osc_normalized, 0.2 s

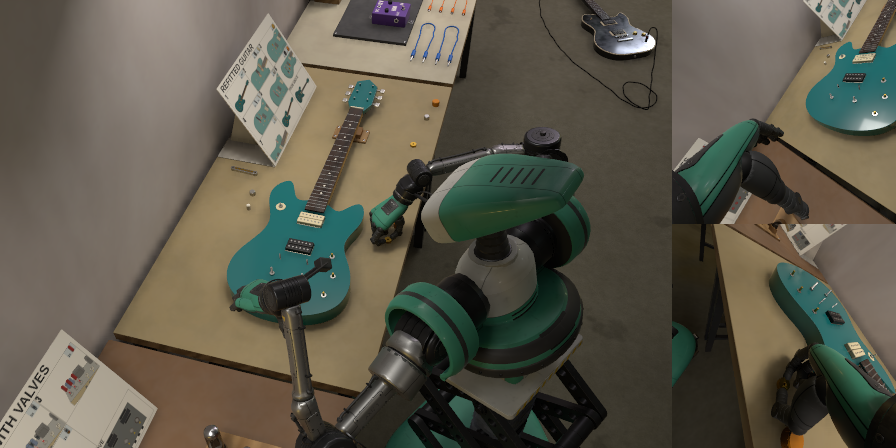R 455 -77 -5, 0 -1 -100, 25 97 -1, 5, tips 18 32 106, 19 60 107, 6 44 70, -10 40 62, -21 39 56. L 337 416 258, 0 0 -100, -100 0 0, 96, tips 15 12 123, 21 -106 124, 4 -106 125, -13 -107 122, -28 -104 102. Base. Camera -354 846 1400, 50 -46 -74, -70 -72 -3

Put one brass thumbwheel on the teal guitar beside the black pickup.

[0.000, 0.000, 0.000, 0.000, 0.000, 0.000, 0.96, 0.000, 0.000, 0.000, 0.000, 0.000, 0.000, 0.000, 0.000, -0.011, 0.000, 0.000, 0.000, -0.006, 0.007, -0.005, 0.000, 0.000, 0.000, 0.000, 0.000, 0.000, -1.00, 0.000, 0.000, 0.000, 0.000, 0.000, 0.000, 0.000, 0.000, 0.000, 0.000, 0.000, 0.000, 0.000, 0.000, 0.000, 0.000, 0.000, 0.000]
